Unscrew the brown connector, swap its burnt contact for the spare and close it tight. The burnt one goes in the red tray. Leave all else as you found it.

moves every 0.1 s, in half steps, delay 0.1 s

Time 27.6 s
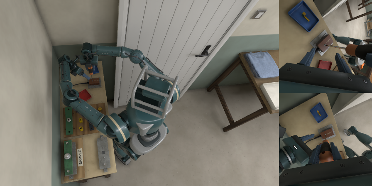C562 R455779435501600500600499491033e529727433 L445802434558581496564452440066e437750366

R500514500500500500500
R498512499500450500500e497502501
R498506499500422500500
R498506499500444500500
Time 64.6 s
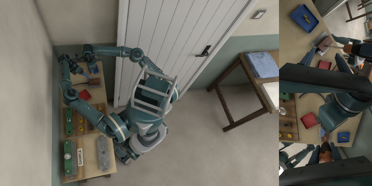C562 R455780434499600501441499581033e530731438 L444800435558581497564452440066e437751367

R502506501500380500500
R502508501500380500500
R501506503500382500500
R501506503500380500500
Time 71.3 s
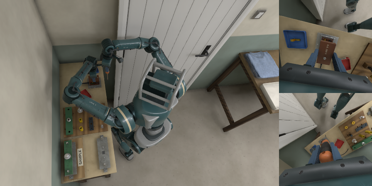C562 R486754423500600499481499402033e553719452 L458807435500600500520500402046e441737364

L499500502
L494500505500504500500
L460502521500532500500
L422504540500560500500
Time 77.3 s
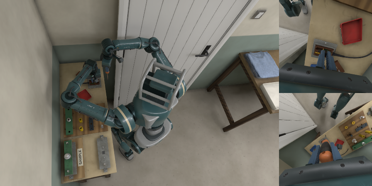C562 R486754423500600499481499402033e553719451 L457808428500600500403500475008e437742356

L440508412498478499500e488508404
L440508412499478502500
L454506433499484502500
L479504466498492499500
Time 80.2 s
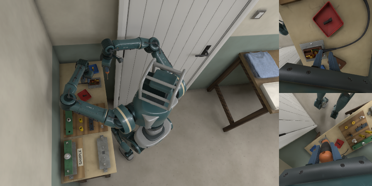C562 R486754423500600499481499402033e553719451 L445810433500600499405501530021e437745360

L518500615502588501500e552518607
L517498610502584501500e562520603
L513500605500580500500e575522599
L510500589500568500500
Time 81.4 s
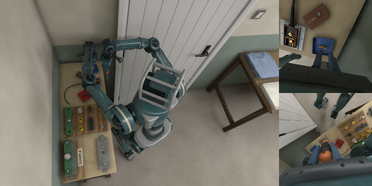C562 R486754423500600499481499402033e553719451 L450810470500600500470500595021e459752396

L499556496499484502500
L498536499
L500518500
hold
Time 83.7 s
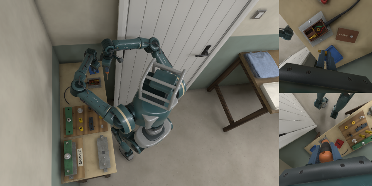C562 R486754423500600499481499402033e553719451 L455809451499600501411499546008e446746380

L525500407498396499500e469474425
L520500423499416497500
L512500462499456497500
L503502490
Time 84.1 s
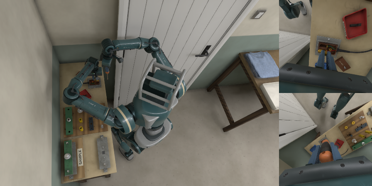C562 R486754423500600499481499402033e553719451 L460809434500600500402500482008e440741364

hold
L500500500
L500506500
L499522497
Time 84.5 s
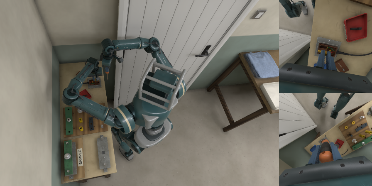C562 R486754423500600499481499402033e553719451 L461809434500600499402500480008e439741364

L497532497
L497530497
L500522500
L500516500
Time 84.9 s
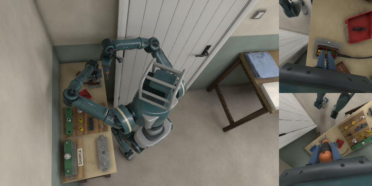C562 R486754423500600499481499402033e553719451 L460814433500600499402500480008e439744364

L502510501
L501504503
L503502503
L505502497
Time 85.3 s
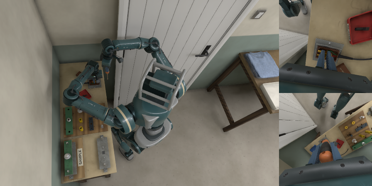C562 R486754423500600499481499402033e553719451 L460817433500600499402500480008e439745364

hold
L499502502
hold
L501502498
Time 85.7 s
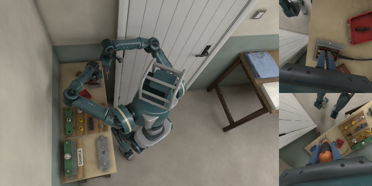C562 R486754423500600499481499402033e553719451 L461817434500600499402500480008e439745365

L499502496
L499502502
L499504504
L500504500
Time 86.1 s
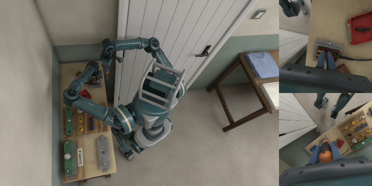C562 R486754423500600499481499402033e553719451 L460818433500600499402500480008e439746365

L501504498
L500508500
hold
hold
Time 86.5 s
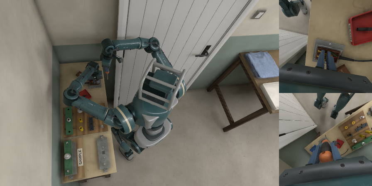C562 R486754423500600499481499402033e553719451 L461819433500600499402500480008e439746365

L500502500
hold
hold
L500502500500500500510
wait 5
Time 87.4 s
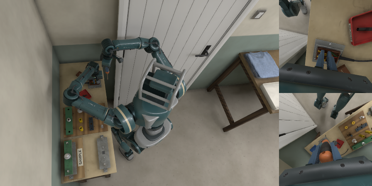C562 R486754423500600499481499402033e553719451 L461819433500600499402500480015e439746365

hold
hold
L500490500
L500472500
L489456507500490500500e505472497
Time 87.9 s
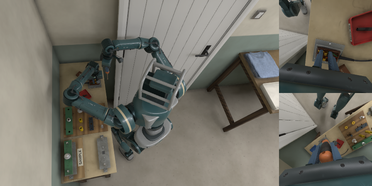C562 R486754423500600499481499402033e553719451 L461818433500600499402500480018e439746365

L464448520499472502500e508472502
L437456533499450502500e507486511
L413478548500430500500e510500522
L398496556502418501500e515512540
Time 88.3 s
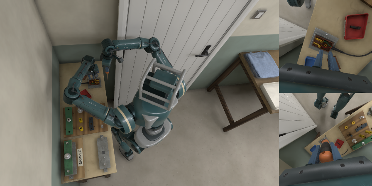C562 R486754423500600499481499402033e553719451 L453809437500600499408500460018e440742365

L391502558501412503500e521518553
L412502546499428502500e524516550
L455502523499462502500
hold
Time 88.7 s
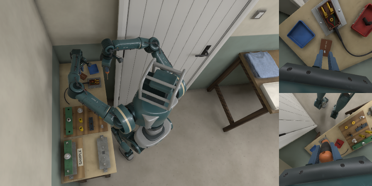C562 R486754423500600499481499402033e553719451 L431808449500600499449500414018e444745376

L500500500502500501500
hold
hold
L500510500500500500540
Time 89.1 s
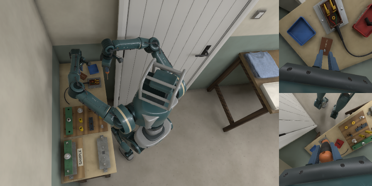C562 R486754423500600499481499402033e553719451 L431808449500600500450500413018e444745376

L500520500500500500540
L500526500500500500540
L502524501500500500535
L502522501
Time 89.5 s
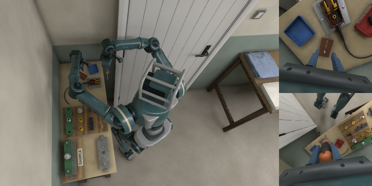C562 R486754423500600499481499402033e553719451 L431812449500600500450500413045e444747377

L500522500
L500520500
L500520500
L500520500
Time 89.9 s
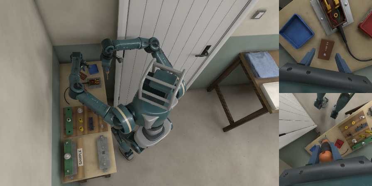C562 R486754423500600499481499402033e553719451 L431817449500600500450500413066e444749377

L500520500
L500524500
L500526500
L500516500
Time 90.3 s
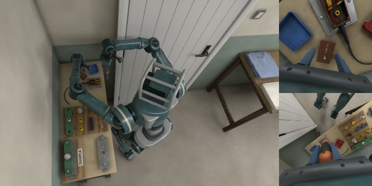C562 R486754423500600499481499402033e553719451 L431822449500600500451500413066e444752377

L500504500
hold
hold
L500500500500500500472
hold
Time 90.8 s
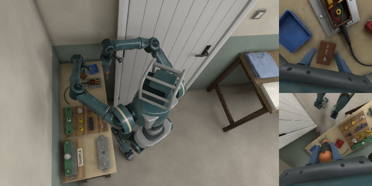C562 R486754423500600499481499402033e553719451 L431823449500600500451500413066e444753378

hold
hold
hold
hold
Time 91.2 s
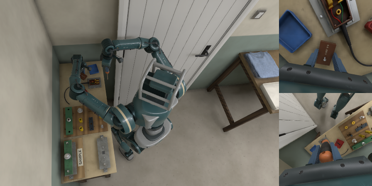C562 R486754423500600499481499402033e553719451 L431823449500600500450500413046e444753378

L500496500
L500472500
L500446500e502466494
L510428495500492500500
L528428486500478500500
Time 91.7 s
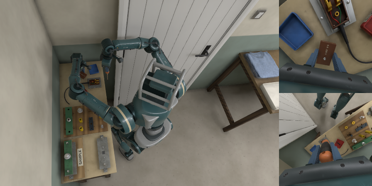C562 R486754423500600499481499402033e553719451 L431817449500600500451500413046e444750377

L555450471500456500500
L580476458500438500500
L593492452500428500500e492462460
L593498452500428500500e497464470
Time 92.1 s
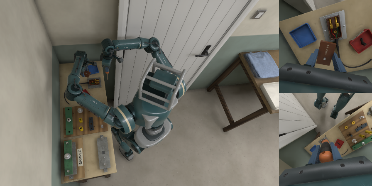C562 R486754423500600499481499402033e553719451 L442806444500600500479500402046e442741370

L568516465499446497500e499484485
L538532479499468497500
L518528491
L505510497500496500500
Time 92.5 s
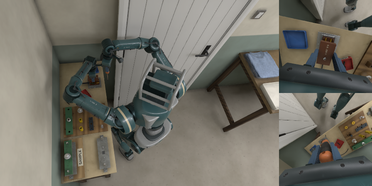C562 R486754423500600499481499402033e553719451 L457810436500600500519500402046e441737365

hold
hold
L499512502
L502526501
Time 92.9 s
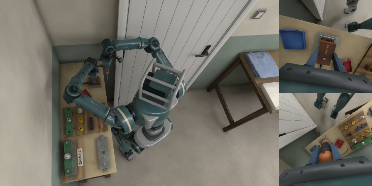C562 R486754423500600499481499402033e553719451 L457811435500600500521500402046e441737366

L502528501
L500522500
L500514500
L500510500
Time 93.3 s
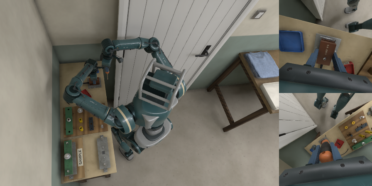C562 R486754423500600499481499402033e553719451 L458816436500600500521500402046e441740367

L501508498
L501508498
L500506500
L500506500
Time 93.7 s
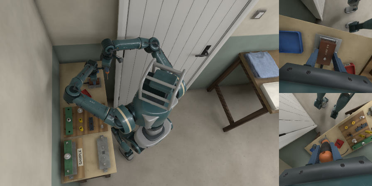C562 R486754423500600499481499402033e553719451 L458818436500600500521500402046e441740367

hold
hold
L500502500500500500521
hold
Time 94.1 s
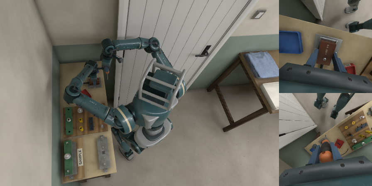C562 R486754423500600499481499402033e553719451 L457818436500600500521500402046e441741367

hold
L500500500
hold
hold
R491506516500522500500 L501482504501496496500
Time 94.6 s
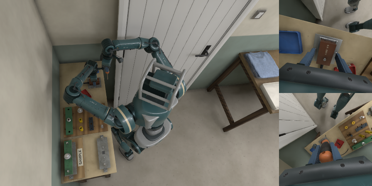C562 R486754423500600499481499402033e553719451 L457819436500600500521500402067e441741367

R474516542500562500500 L501448509499488491500
R462524561500590500500 L500436519494476479500
R457526568500598500500 L502452532490462465500e508504521
R457526568500598500500 L502468540487452456500
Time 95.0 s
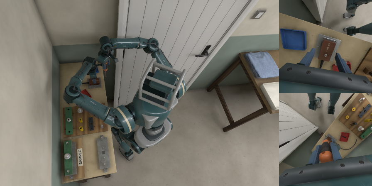C562 R481757431500600499445499417033e552720451 L458810438508600499530497405067e441739367

R459526569500598500500 L503472543481450454500
R464530562502588501500 L505472544475450452500
R469534551501572503500 L504472545471452453500
R479540533501548503500 L502478534477464466500
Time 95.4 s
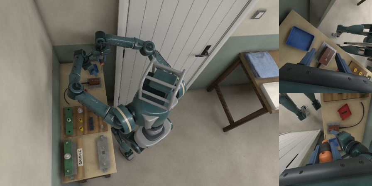C562 R472763445500600499403500474033e546725448 L459803447543590495556469423067e444746376

R491550516500524500500 L501490517488482484500
R497542503
R500520500
hold
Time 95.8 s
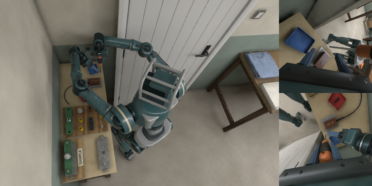C562 R469772450499600500400499497033e545729449 L459800451558581494561451437067e448750384

R501498498500500500500
hold
hold
B500503501
B499509504
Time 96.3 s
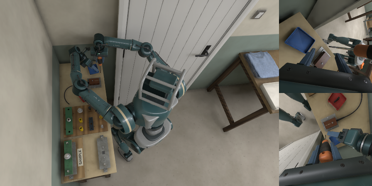C562 R469773450499600500400499497033e545729450 L459800451558581494561452437067e448750383

B497517508
R499500497 B496524511
L499498497 B495527512
B496525511
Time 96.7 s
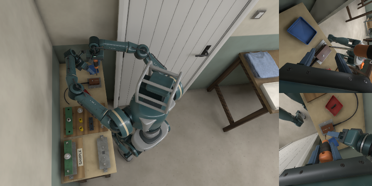C562 R462773441499600500400499494033e538729445 L451800443558581495563452439067e443750376

B497519508
B498511505
hold
hold
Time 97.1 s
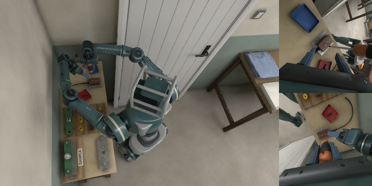C562 R455773433499600500400499492033e530729437 L444800435558581497564452440067e437750366

hold
hold
hold
hold
hold
